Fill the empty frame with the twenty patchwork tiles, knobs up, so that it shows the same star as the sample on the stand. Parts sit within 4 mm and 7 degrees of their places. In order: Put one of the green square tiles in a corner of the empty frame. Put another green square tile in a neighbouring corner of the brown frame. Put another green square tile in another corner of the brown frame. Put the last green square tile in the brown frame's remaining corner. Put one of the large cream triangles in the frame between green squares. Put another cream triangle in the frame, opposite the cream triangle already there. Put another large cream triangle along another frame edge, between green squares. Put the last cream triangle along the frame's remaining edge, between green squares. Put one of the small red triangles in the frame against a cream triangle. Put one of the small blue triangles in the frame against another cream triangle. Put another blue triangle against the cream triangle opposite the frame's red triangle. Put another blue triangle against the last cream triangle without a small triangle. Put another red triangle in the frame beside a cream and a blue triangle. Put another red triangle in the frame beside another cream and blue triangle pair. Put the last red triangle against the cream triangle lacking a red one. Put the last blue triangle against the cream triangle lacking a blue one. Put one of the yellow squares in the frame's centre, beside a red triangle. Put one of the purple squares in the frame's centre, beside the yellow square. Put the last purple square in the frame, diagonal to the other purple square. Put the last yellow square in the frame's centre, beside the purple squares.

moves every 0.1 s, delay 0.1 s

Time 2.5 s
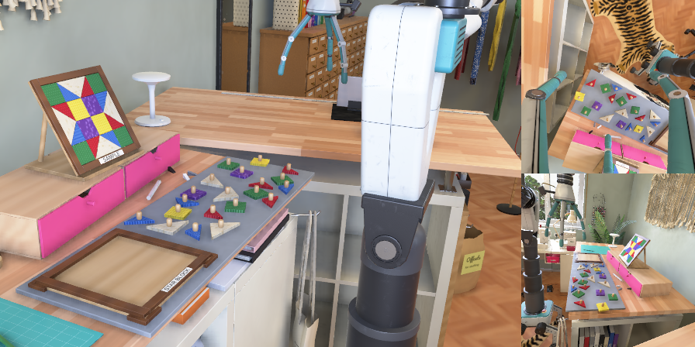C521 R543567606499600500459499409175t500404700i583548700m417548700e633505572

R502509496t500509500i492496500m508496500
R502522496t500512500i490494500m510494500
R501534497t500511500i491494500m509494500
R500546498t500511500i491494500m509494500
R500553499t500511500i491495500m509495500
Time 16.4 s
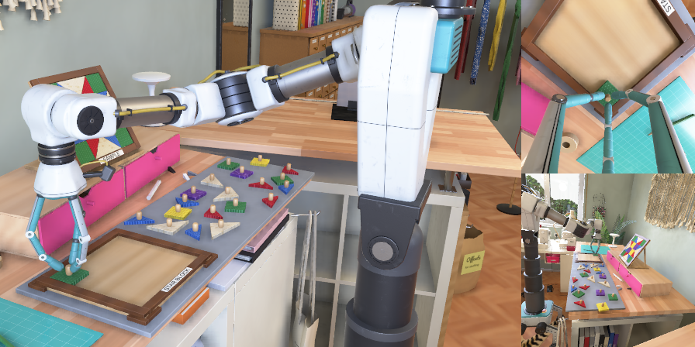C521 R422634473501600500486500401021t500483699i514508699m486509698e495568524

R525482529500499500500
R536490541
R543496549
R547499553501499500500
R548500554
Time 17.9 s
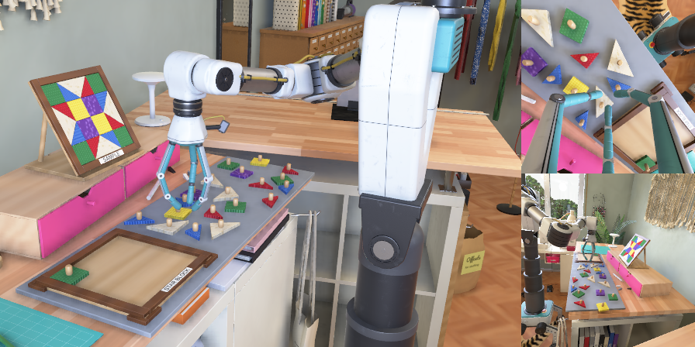C521 R471628531499600500489500401027t500480699i517510699m483510699e544567577

R548500554500499499500
R547501552
R545501550501499499500
R539503542
R528505531
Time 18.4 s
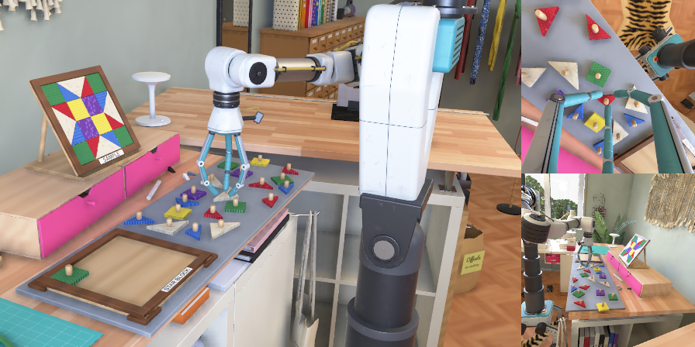C521 R489628553500600500491500400027t500480699i517510699m483510699e571558587

R517507518
R508507508
R504506502
R502504499
hold
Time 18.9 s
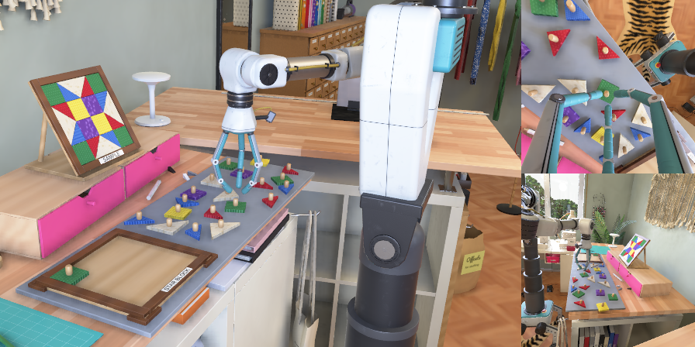C521 R495630560500600500491500400027t500480699i517510699m483510699e581554589

hold
hold
hold
R500501497
R499501496
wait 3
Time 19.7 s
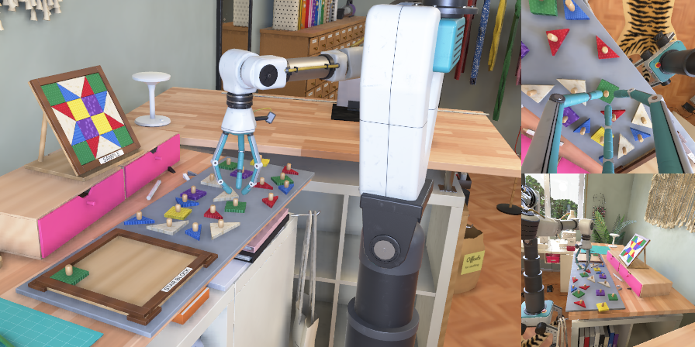C521 R495630559500600500491500400027t500480699i517510699m483510699e581555589

R498507499
R496513500
R497520500
R498522500t500503500i498499500m502499500
R500519498t500505500i496498500m507496500
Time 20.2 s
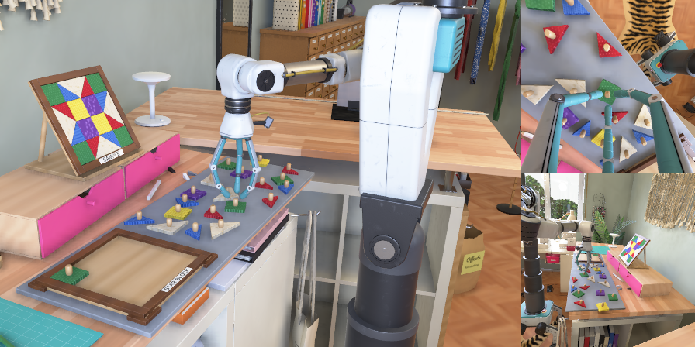C521 R494634560500600500491500400027t500481699i517510699m483510699e580556588

R500515498t500505500i496498500m504498500
R500509497t500505500i496498500m504498500
Rt500504500i496497500m503498500
R501503498t500503499i496497499m504497499
Rt500510496i487492495m513492495
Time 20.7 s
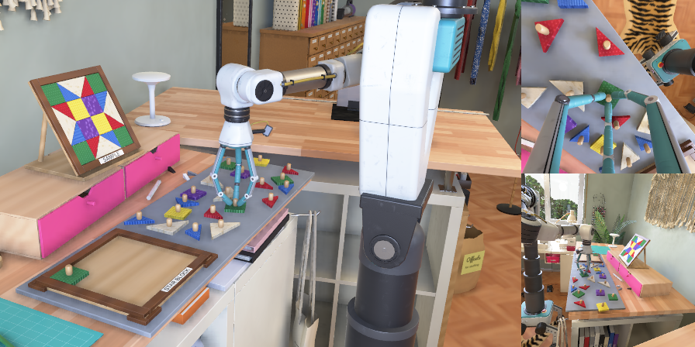C521 R494639560500600500491500400012t500488699i511506700m490506699e580558588

Rt500513495i484491493m516491493
Rt500511496i486492494m514492494
Ri486492494
hold
R500500497m514492494
R500496497i485491493
R500491497
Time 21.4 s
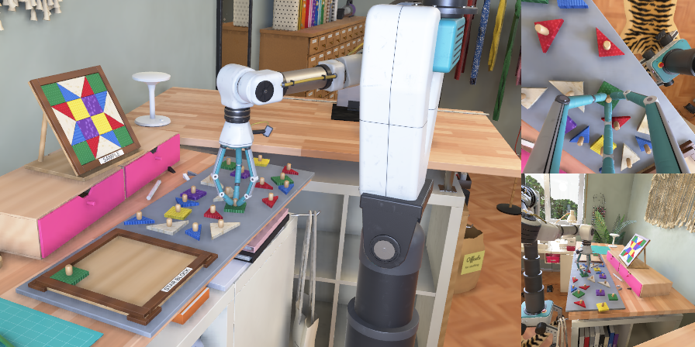C521 R494639560500600500491500400008t500490698i509505699m492505698e580558588

R500480496t500511496m515492493
R499471493t500512496i484491493m516491493
R494471481500501500500i483490493m517491493
R489478468500502500500t500513495i483490492e482498500
R483487452500504499500i482490492
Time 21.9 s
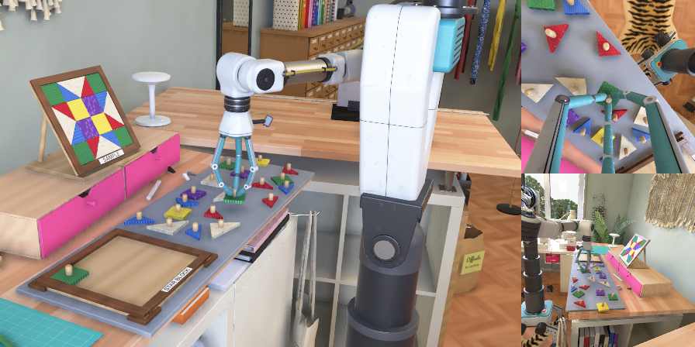C521 R493631558500600500491500400007t500490698i509505699m492505698e579556588

R480495442500505499500m518490492
R477498435500506499500t500513495i481489491
R477500432500506499500t500514495i480488491m520489491
R476501432500506500500t500515495
R476501432500506500500
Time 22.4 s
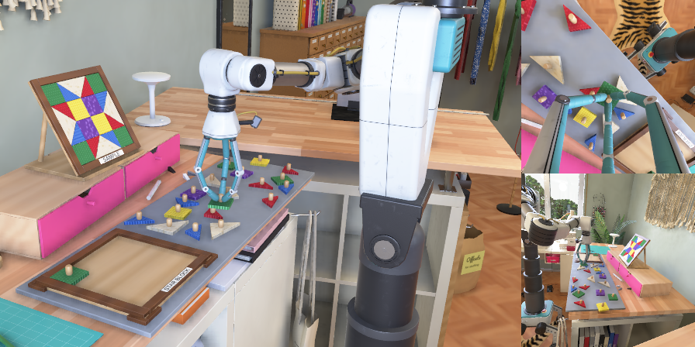C521 R485628538500600500484500401007t500491698i509505699m492505698e561563584

R476501432500506500500
R477501432500506500500t500514495e454511476
R477501432500507500500t500513495i481488491m519490491e453498478
R477501432500507500500i482489492m519490492e454495477
R476501432500506500500e455489476
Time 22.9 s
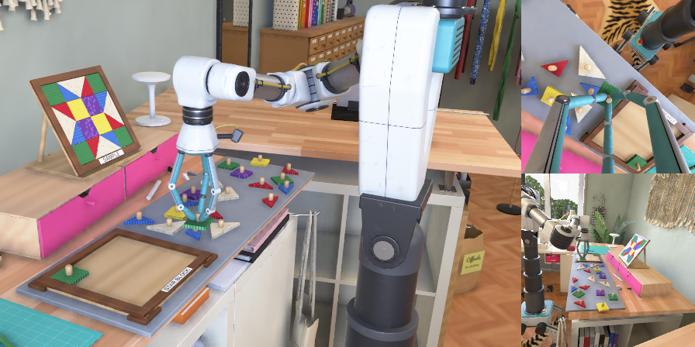C521 R475628512500600500476500403007t500491698i509505699m492505698e537571572

R476501432500506500500e456488474
R476501432500506501500e459491470
R477501432500506501500e463496467
R477501432499506500500e464492466
R477501433499506500500e465486466
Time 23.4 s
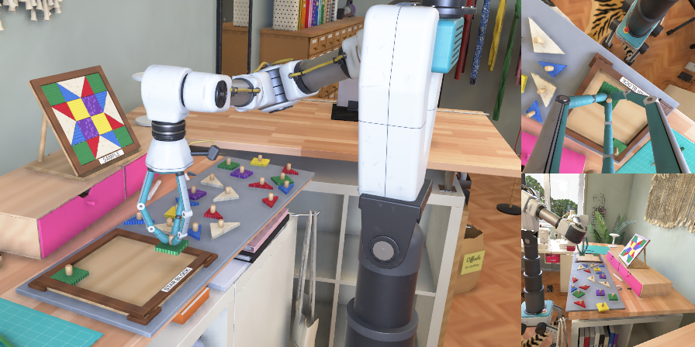C521 R465628485500600501467501405007t500491698i509505699m492505698e515569556

R478503436499506500500e470487467
R480506442500506501500t500512496m518491492
R485512456
R491517470500503501500
R496517484
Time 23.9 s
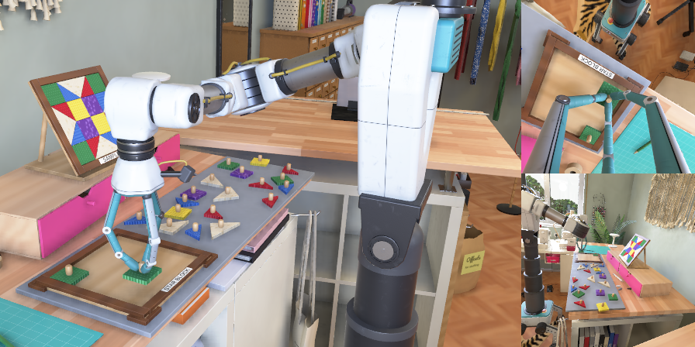C521 R457629462500600500460501408007t500491698i509505699m492505698e500566537

R499513493
R500509497
hold
hold
hold
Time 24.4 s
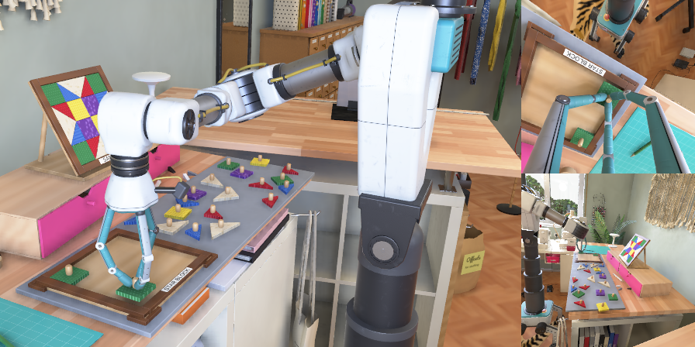C521 R455634458500600500459500409007t500491698i509505699m492505698e500569534

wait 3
R500501499
hold
hold
R501503499
R502505500500499499500
R502508500
R501509499
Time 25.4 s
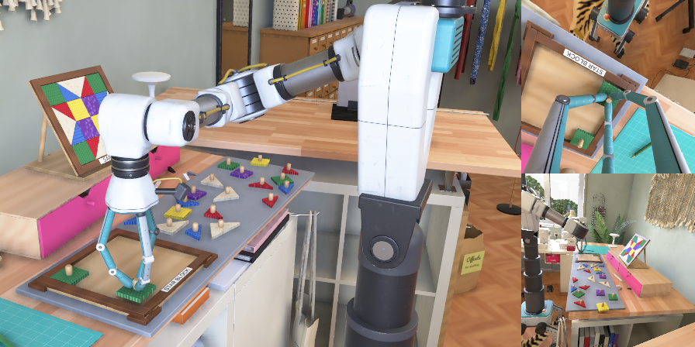C521 R456635459500600500459500409007t500491698i509505699m492505698e500569534

R501509497
R501508496
R502506495
R502505496
hold
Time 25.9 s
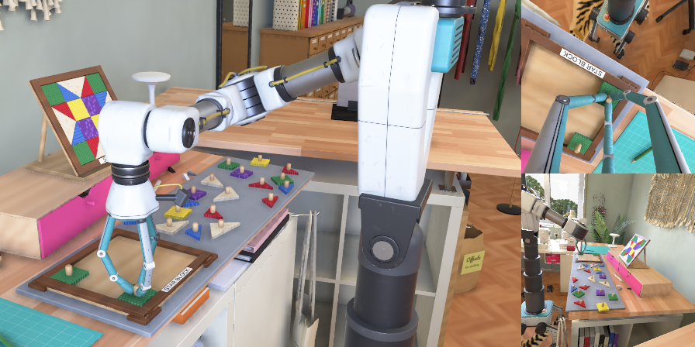C521 R456637458501600500460500408007t500491698i509505699m492505698e500570533

R501503497
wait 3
Rt500509497i487492494m513493495
Rt500503499i495497498m505498498
Rt500499500i501500500m500501500
Rt500499500i501501500m499501500
Rt500499500i501501500m499501500
Rt500498500i502501500m498501500
Rt500494500i505503500m495503500
Rt500493500i505503500m494503500
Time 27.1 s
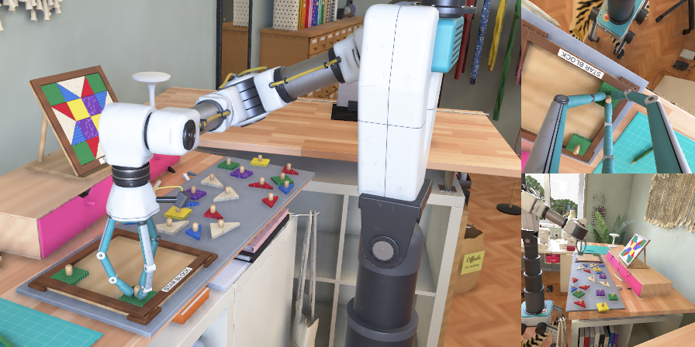C521 R456638458501600500460500408013t500488699i511506699m489506699e500571533

Rt500495501m495502501
Ri502501501
Rm499501501
hold
R501500498
R501497498
R501492498
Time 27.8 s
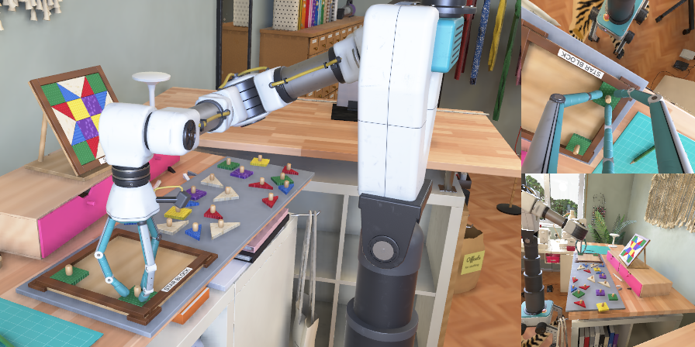C521 R456638458501600500460500408027t500480700i517510700m483510700e500571533

R500483500
R501475504
R503475517500501500500
R506480532500502500500
R509489550500503500500
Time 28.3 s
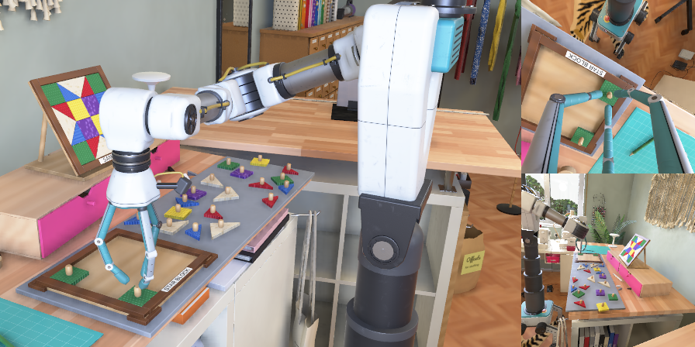C521 R456631459500600500460500409027t500481700i517510700m483510700e500568535

R511495563501503500500
R513499570501503500500
R513500572501504500500
R513501572500504499500
R513501573500504499500
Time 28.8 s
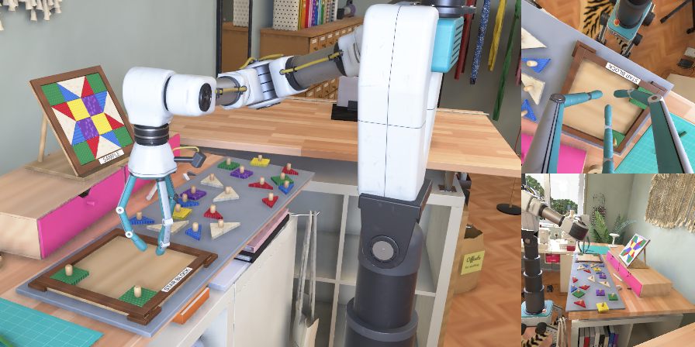C521 R460628483500600500456500410027t500481700i517510700m483510700e512565554

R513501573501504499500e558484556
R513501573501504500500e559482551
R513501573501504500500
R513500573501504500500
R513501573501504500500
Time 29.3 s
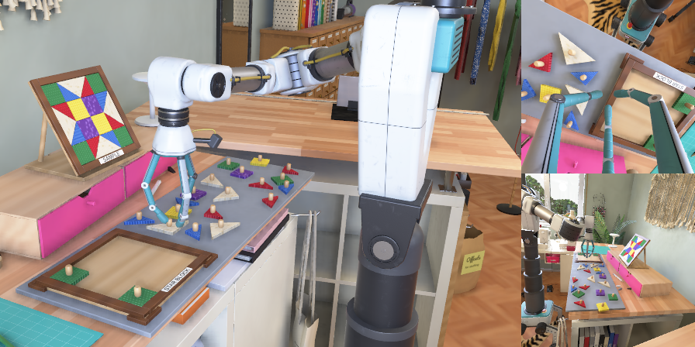C521 R465628513500600500451500413027t500481700i517510700m483510700e531561573

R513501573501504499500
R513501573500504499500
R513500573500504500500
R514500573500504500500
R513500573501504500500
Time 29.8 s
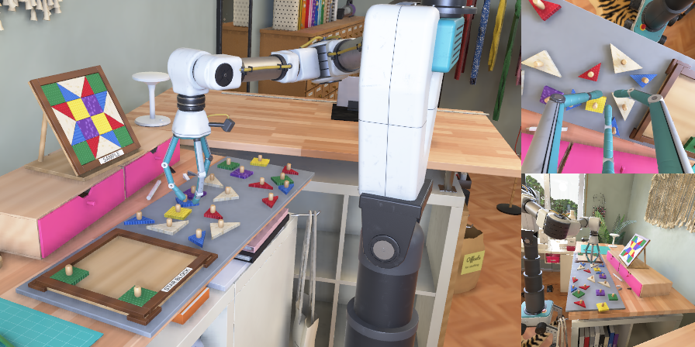C521 R470628542500600499446500416027t500481700i517510700m483510700e551556584

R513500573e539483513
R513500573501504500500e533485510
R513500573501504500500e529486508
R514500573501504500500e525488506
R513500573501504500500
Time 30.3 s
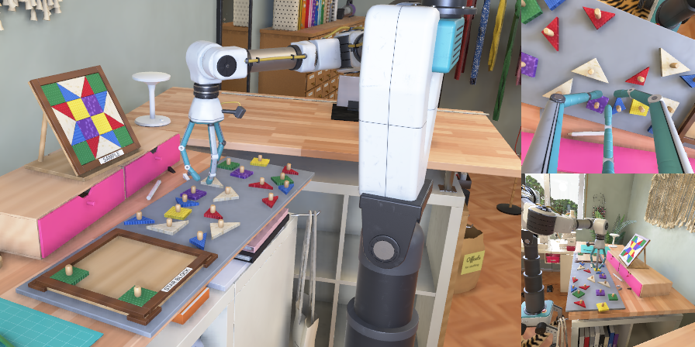C521 R476628572500600500442500419027t500481700i517510700m483510700e566550589

R513500573501504500500
R513500573500504500500
R513500572500504500500
R514500573501504500500
R514500572501504500500
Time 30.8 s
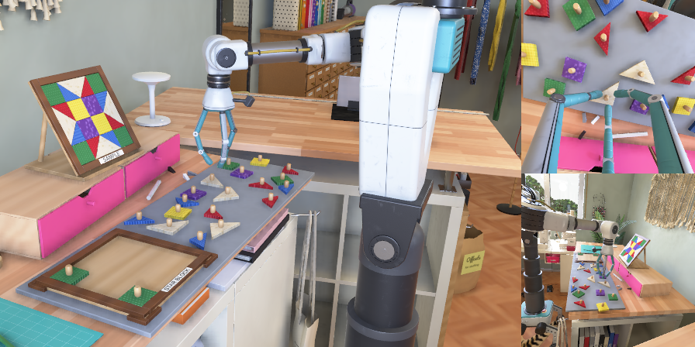C521 R481628602500600499438500422027t500481700i517510700m483510700e574546590

R513500568501503500500
R512502561501503500500
R509505545
R506507529501502500500
R504506514
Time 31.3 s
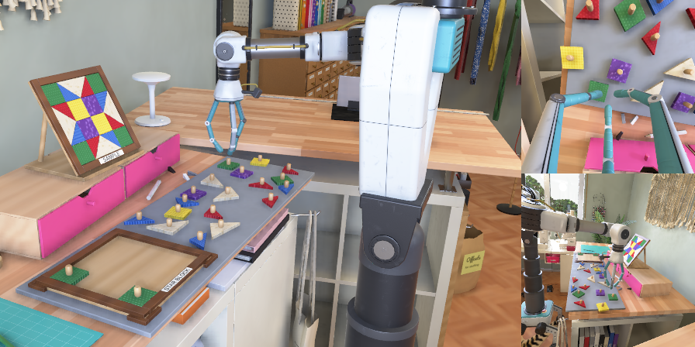C521 R485629629500600499434500425027t500481700i517510700m483510700e573546590

R502505505
hold
hold
hold
hold
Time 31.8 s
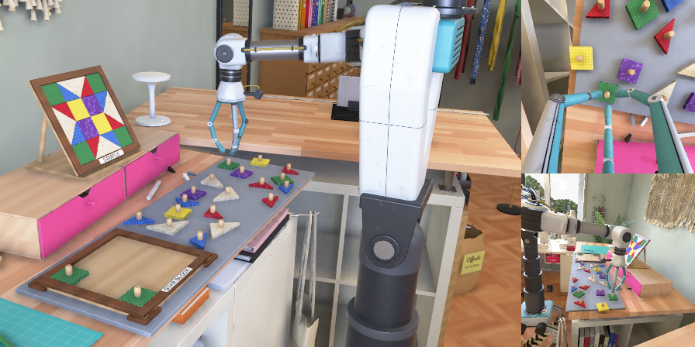C521 R486631633500600500434500425027t500481700i517510700m483510700e572547590

R499506500e476504496
R498512501
R498517502
R499520500t500503500i497498500m503498500
R501517499t500505500i495497500m505497500
R502513498t500505500i495497500m505497500
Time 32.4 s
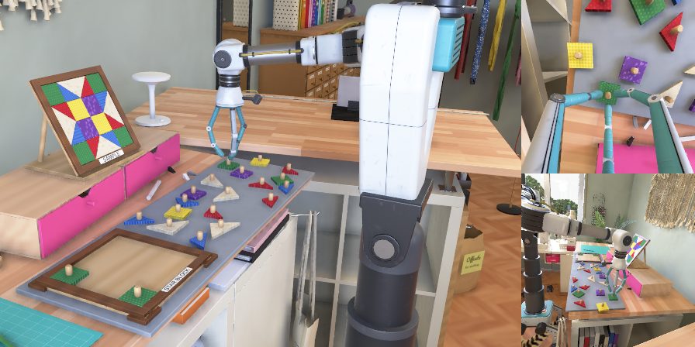C521 R485635634500600499434500425025t500481700i516509700m484510700e570547590

R501508497t500505500i495497500m505497500
Rt500504499i495498498m505497498
Rt500510497i487493495m513492495
Rt500510496i487493494
Rt500512495i484491493m515491493
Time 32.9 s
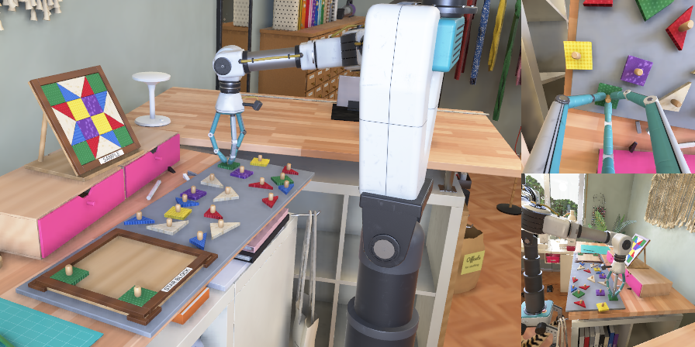C521 R486639634501600500433500426009t500489699i509505699m491505699e570549589

Rt500511496
Rt500512496i483490493m517491493
Rt500513495i481489492m519490492
Rt500514495i481488491m519489491
R500495496i481489491
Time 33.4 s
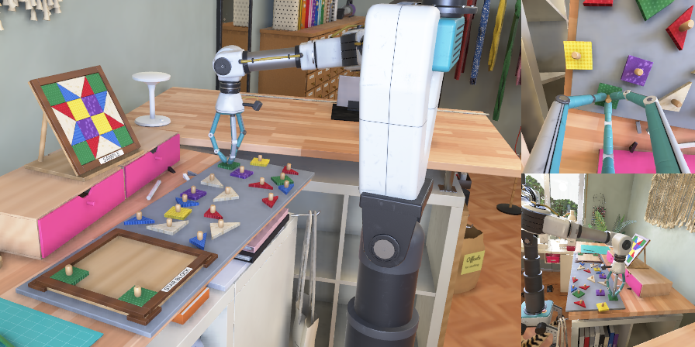C521 R486639634501600500433500426007t500490698i509505699m492505698e570549589

R500490496t500513495m519490492
R499479495
R497471491
R493471479
R488477465500499500500
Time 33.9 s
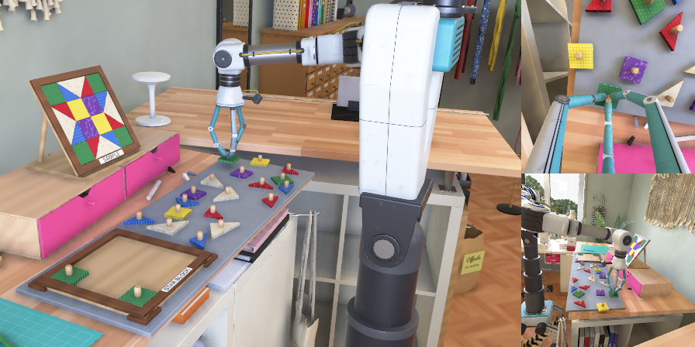C521 R485633633500600500433500426007t500490698i509505698m492505698e570547590

R482486449
R478493440500499500500
R476498434e479507496
R475499431e475506496
R475499430500499500500
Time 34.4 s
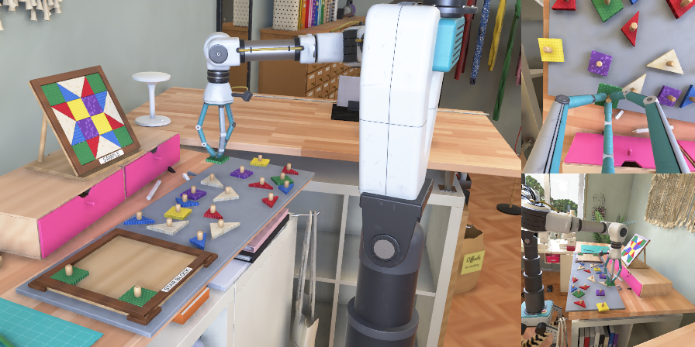C521 R477628613500600500434500425007t500490698i509505698m492505698e570547590

R475500429
R475501429
R475501429
R475501429i480488491m520490491
R475500429499499500500e464510489
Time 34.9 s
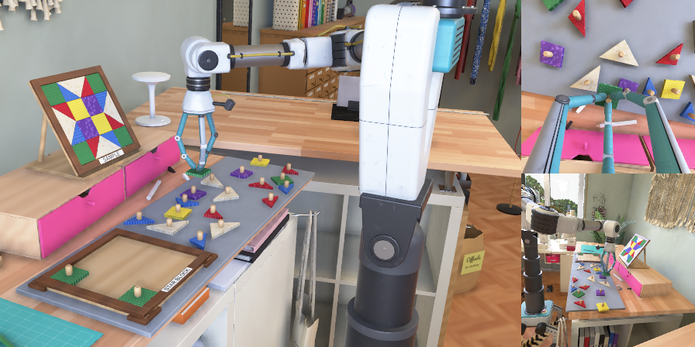C521 R467628586500600500435500424007t500490698i509505698m492505698e561549588

R475500429e463508488
R475500429
R475500429500499500500
R475500429
R475501430500499500500
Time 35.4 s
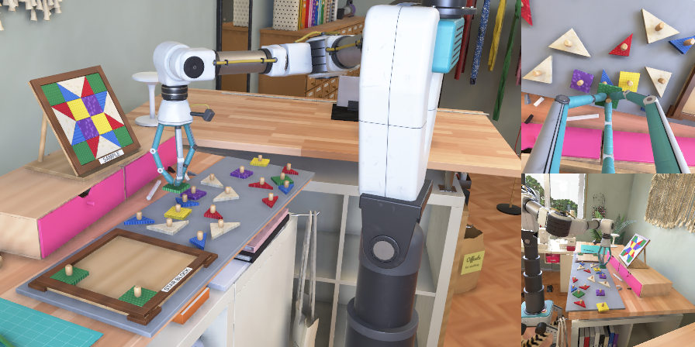C521 R457628559500600500435500424007t500490698i509505698m492505698e547553583

R475501429
R475501429e460506476
R475500429500499500500
R475500430
R476501430500499500500
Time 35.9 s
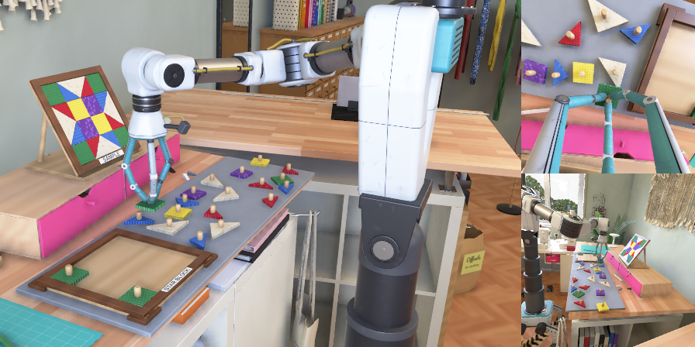C521 R446628532500600500436500423007t500490698i509505698m492505698e529557573

R477503433
R479506439
R484512454
R490516469
R496516484
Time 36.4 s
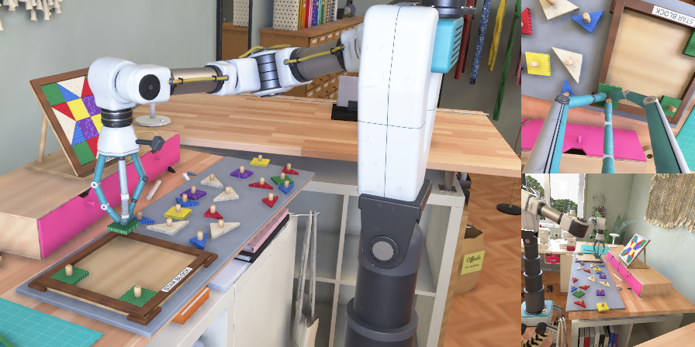C521 R437630509501600500437500422007t500490698i509505698m492505698e513560559

R499513492
hold
hold
hold
Ri479489490
